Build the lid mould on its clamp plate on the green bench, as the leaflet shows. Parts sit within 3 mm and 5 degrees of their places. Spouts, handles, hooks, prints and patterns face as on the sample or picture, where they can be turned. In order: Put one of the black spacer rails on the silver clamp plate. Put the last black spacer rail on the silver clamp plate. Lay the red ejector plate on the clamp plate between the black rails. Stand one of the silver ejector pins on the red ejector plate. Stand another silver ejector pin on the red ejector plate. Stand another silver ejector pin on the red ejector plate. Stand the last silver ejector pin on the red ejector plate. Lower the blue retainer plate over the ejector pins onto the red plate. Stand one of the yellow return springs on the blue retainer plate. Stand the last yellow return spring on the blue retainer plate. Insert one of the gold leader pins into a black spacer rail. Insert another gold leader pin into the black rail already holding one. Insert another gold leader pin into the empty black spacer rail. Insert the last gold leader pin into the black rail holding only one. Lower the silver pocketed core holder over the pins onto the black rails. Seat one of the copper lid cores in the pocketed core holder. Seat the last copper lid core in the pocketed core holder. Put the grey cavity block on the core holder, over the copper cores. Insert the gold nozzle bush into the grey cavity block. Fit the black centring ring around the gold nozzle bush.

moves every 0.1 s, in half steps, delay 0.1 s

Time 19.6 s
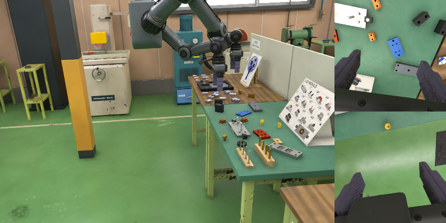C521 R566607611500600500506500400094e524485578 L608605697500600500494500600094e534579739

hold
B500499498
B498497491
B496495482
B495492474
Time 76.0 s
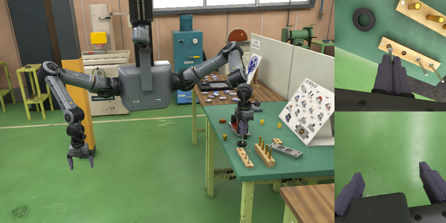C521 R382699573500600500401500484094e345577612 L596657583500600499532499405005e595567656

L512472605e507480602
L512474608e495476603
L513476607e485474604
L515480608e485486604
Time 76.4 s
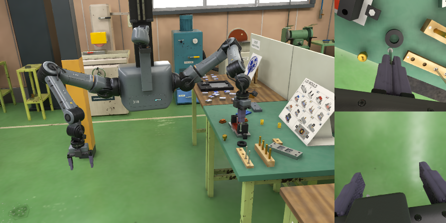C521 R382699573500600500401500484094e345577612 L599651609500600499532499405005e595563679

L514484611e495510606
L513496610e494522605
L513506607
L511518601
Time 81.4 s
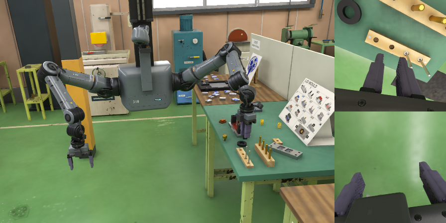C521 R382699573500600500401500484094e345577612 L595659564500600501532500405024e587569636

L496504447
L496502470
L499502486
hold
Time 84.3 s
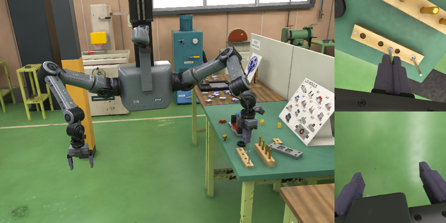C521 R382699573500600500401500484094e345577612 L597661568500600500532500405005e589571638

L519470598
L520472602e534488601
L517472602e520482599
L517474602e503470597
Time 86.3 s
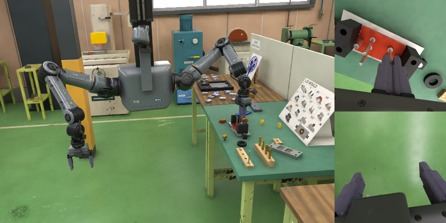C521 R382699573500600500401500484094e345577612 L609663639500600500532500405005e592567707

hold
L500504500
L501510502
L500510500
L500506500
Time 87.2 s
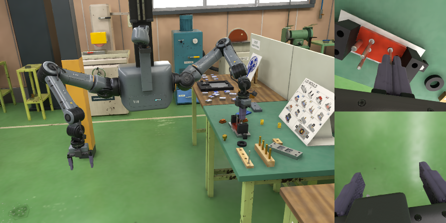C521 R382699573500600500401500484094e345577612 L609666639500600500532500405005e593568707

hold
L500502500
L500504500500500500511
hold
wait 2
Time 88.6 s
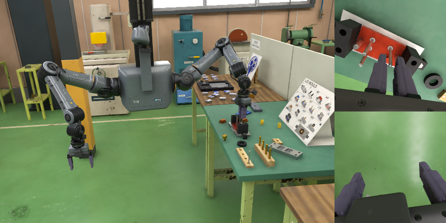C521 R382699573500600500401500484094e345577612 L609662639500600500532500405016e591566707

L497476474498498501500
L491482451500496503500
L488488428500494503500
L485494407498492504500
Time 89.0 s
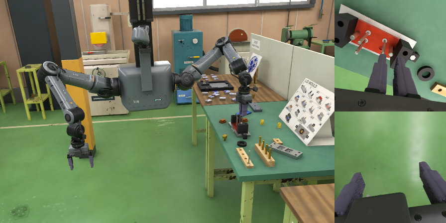C521 R382699573500600500401500484094e345577612 L608656629499600499534500406016e594567700

L483496396498492504508e527508412
L484500393498492504500e517500402
L485500392497492502500
L484502393497492502500
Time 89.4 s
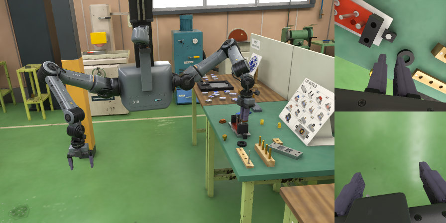C521 R382699573500600500401500484094e345577612 L605656608496600498540500408016e598567679

L484504393498490504500
L484504393498490504500
L485504392497492502500
L484504390497492502500
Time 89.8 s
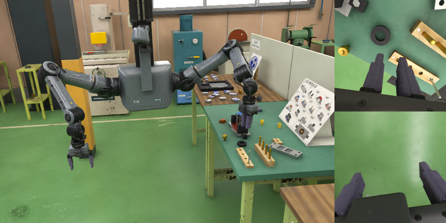C521 R382699573500600500401500484094e345577612 L601657585494600497546500411024e594566657

L482506391495492504500
L484506393495492504500
L485504394497492502500
L486504402497494502500
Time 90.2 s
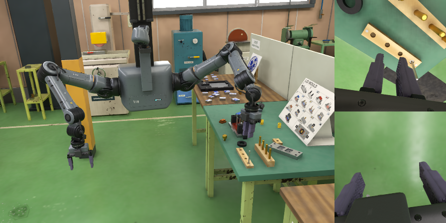C521 R382699573500600500401500484094e345577612 L597658561491599495552500414024e586569636

L488504418497494502500
L492502442
L495500465498498501500e486520470
L499500486
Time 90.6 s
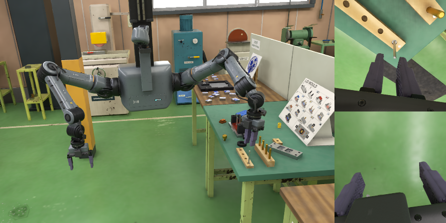C521 R382699573500600500401500484094e345577612 L595659545489599493555500416024e580574624

hold
hold
L500500500
L500502500
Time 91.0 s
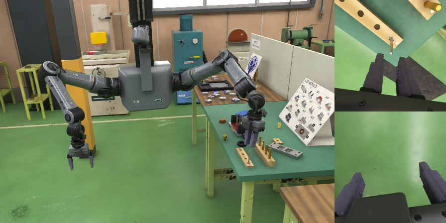C521 R382699573500600500401500484094e345577612 L595659544489599493555500417024e580574623

L502514499
L502530499
L500544500
L498546501
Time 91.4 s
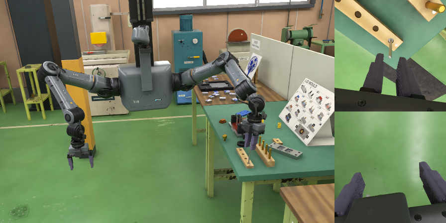C521 R382699573500600500401500484094e345577612 L595665544489599493555500417024e581577623

L500536500
L500520500
hold
hold
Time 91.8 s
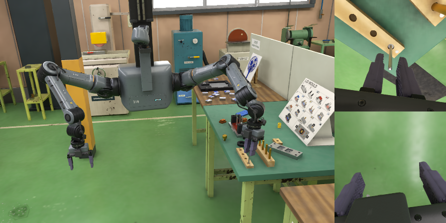C521 R382699573500600500401500484094e345577612 L595670544489599493555500417024e582580622

hold
L500500500502498499476
hold
L500500500500500500500
hold
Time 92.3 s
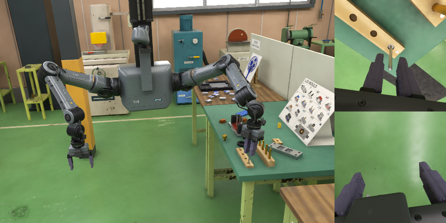C521 R382699573500600500401500484094e345577612 L595670544490599494556500417022e582580622

hold
hold
L500494500
L500484500
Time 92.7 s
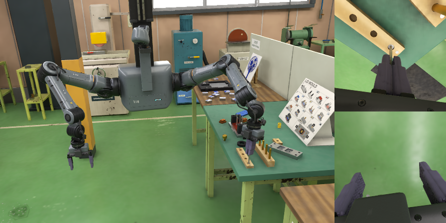C521 R382699573500600500401500484094e345577612 L595670544490599493556500417005e582579622

L501474504
L502470516500502500500
L504470537500504500500
L506472562500504500500
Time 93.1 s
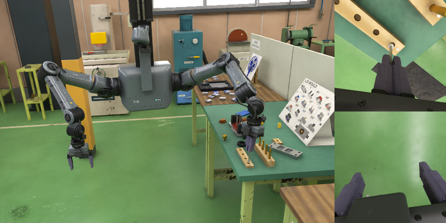C521 R382699573500600500401500484094e345577612 L595665547490599493555500416005e584575627

L509474585500506500500
L510474599500508500500
L511474607501508502500
L511474607503508500500
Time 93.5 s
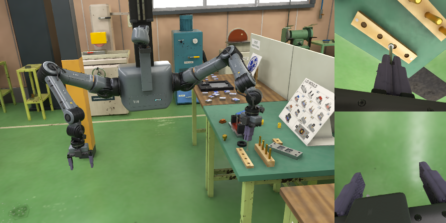C521 R382699573500600500401500484094e345577612 L597658569489599493550499413005e593569647

L511476607502510499500
L510478609502510499500e534510603
L510480609503508500500e524510604
L511482607503508500500e500488600
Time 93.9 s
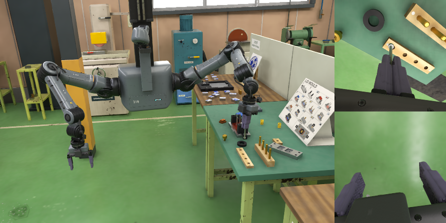C521 R382699573500600500401500484094e345577612 L599653592490599494544499410005e600570670

L511482607501508502500e484476599
L512484608501508502500e473470598
L513490610502508499500e469476596
L513494610502508499500e471488595
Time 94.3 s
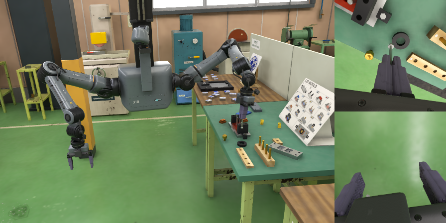C521 R382699573500600500401500484094e345577612 L602650616489599495538499407005e595565693

L510500602501508502500e469494586
L508506591501508502500
L508516571
L506526546502502499500e492512535
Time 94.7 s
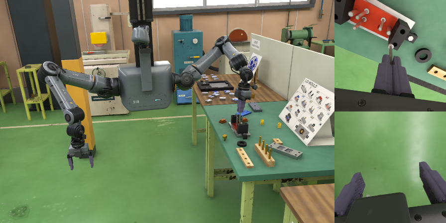C521 R382699573500600500401500484094e345577612 L603651634488599496533500406005e589565709

L503534523502502499500e509522518
L501538507
L500538500
L500534500
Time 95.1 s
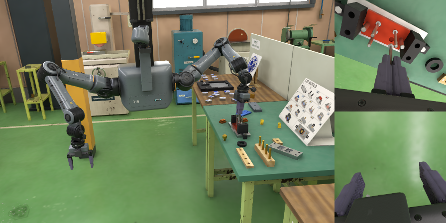C521 R382699573500600500401500484094e345577612 L604659639488599496532500405005e591569711

L500522500
hold
hold
L500500500
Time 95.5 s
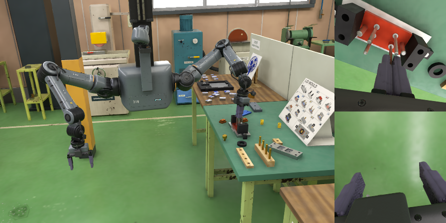C521 R382699573500600500401500484094e345577612 L604663639489599496532500405005e592570710

hold
L500502500
L502508499
L503510500
L501508502
L500506500
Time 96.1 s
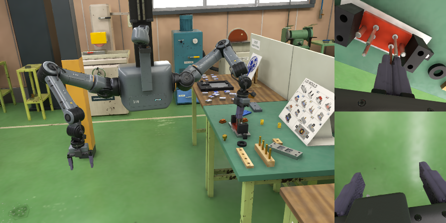C521 R382699573500600500401500484094e345577612 L604664639488599496532500405005e593571710

L499506498
L500504500
L500502500
hold
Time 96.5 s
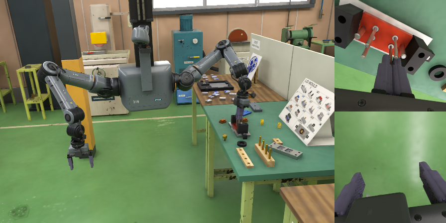C521 R382699573500600500401500484094e345577612 L604665639489599496532500405005e593571710

hold
L500502500
L500504500500500500511
L500504500
hold
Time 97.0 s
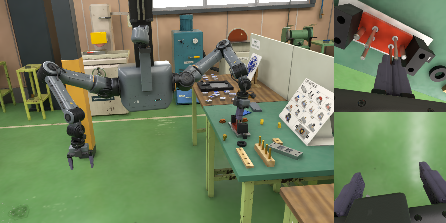C521 R382699573500600500401500484094e345577612 L604666639489599496532500405005e593572710

hold
hold
hold
L500498500
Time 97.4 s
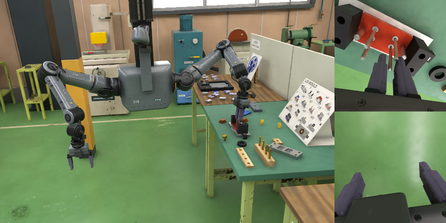C521 R382699573500600500401500484094e345577612 L604666639489599496532500405016e593572710

L500486500
L500474500
L501466502
L503466508
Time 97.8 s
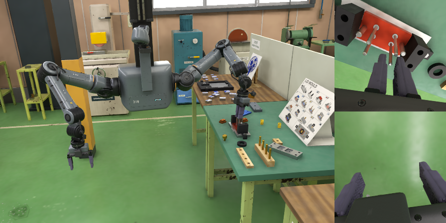C521 R382699573500600500401500484094e345577612 L604660639489599496532500405016e592570711

L512474521499496498500
L521484539500492497500
L530494560502490496500
L539502574503488495540
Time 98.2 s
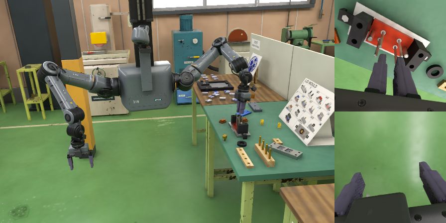C521 R382699573500600500401500484094e345577612 L610657649491600496538500408016e586567717

L543514583503486495540
L546524586502484496540e477512541
L546532586503484495540e486528544
L544540588503486495540e486524537
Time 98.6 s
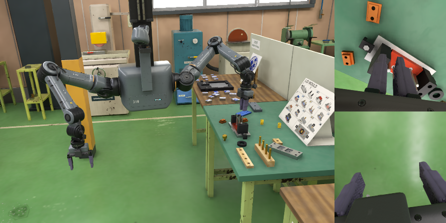C521 R382699573500600500401500484094e345577612 L619663668495600497549500413034e581569726

L544544588503486495540
L544544585503486495533
L540542576503486495500
L534538565503488495500
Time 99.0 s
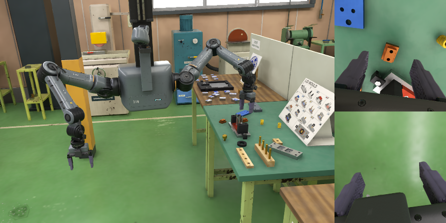C521 R382699573500600500401500484094e345577612 L628672684498600499557500418074e578572731

L525530547502492496500
L515522529500494497500
L507512512
hold
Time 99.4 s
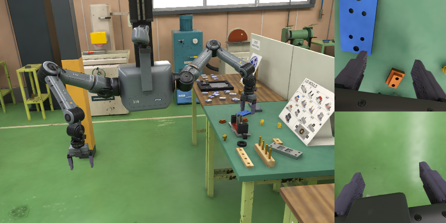C521 R382699573500600500401500484094e345577612 L631677691500600499560499420074e578574732

hold
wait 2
B496500500
B483501499
B468502498
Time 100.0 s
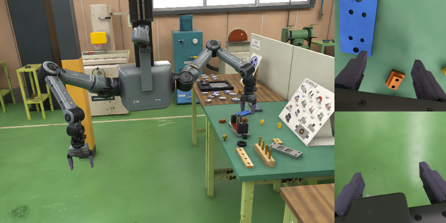C521 R382699573500600500401500484094e344577615 L631677692500600499560499420074e578574735

B459503497
B459504497
B468503498
B484501499
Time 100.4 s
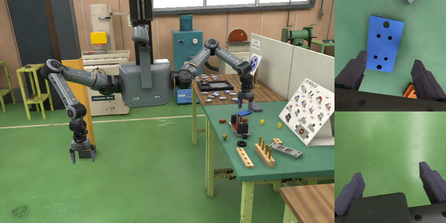C521 R379699593500600501401500485094e343577632 L630677709500600500560500420074e577574751

L498500488500500500500
hold
hold
hold
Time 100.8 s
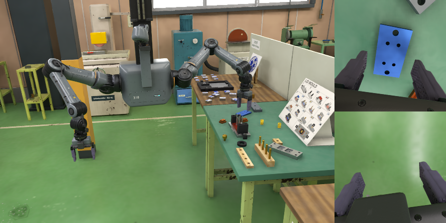C521 R379699593500600500401500485094e343577633 L630677709500600500560500420074e577573751

L501500504
hold
hold
hold
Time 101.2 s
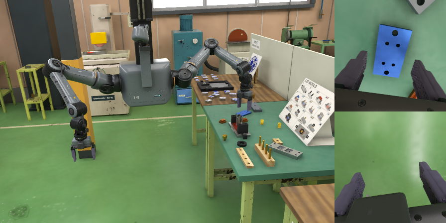C521 R379699594500600500401500485094e343577633 L630677710500600500560500420074e577574751

hold
L500512500
L500526500
L500536500
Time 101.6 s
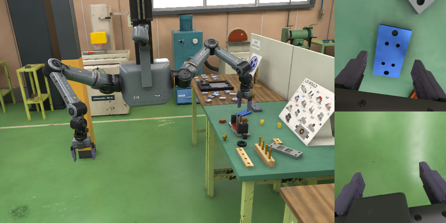C521 R379699594500600500401500485094e343577633 L630679710500600500560500420074e578575751

L500538500
L501528502
L501516502
L500508500
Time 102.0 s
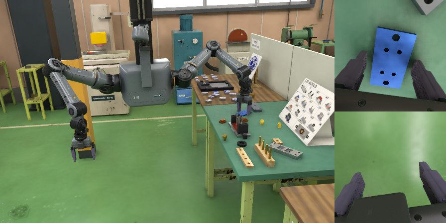C521 R379699594500600500401500485094e343577633 L630685710500600500560500420074e580577751

hold
hold
L500500500500502500460
L500500500500502500460
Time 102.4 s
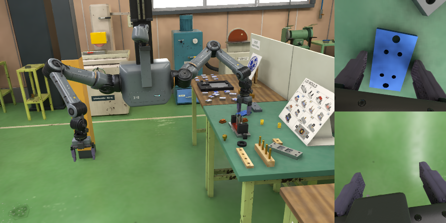C521 R379699594500600500401500485094e343577633 L630686710500600500559500419074e580577751

L500500500500500500460
hold
L500498500500500500460
L500498500500500500490
